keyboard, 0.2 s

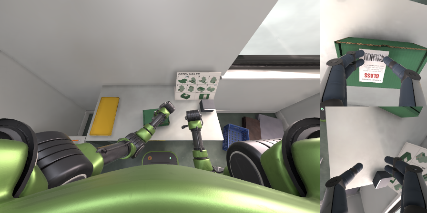R 239 833 294, 4 90 44, -39 -39 83, 50, tips 0 -34 146, 12 33 147, -12 33 147. L -9 902 341, 0 100 0, -99 0 -11, 43, tips 0 31 145, 12 -29 146, -12 -29 146. Base. Head 0 62. Camera 1007, 0 88 47, 100 0 0

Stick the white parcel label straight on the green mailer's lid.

L> f10
